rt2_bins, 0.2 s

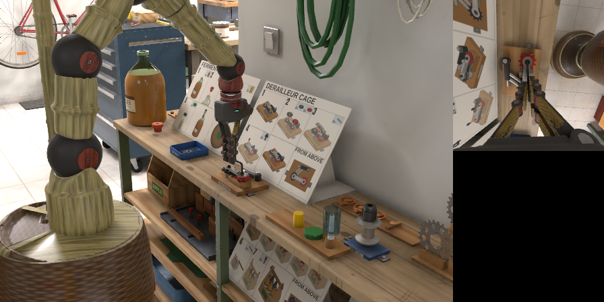R 467 283 95, -1 -1 -100, -88 -48 1, 3. Base. Camera 155 -1301 708, 17 92 -35, 98 -19 -1

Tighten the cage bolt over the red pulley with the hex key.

0 142 131 128 128 127 55 255 128 128 128
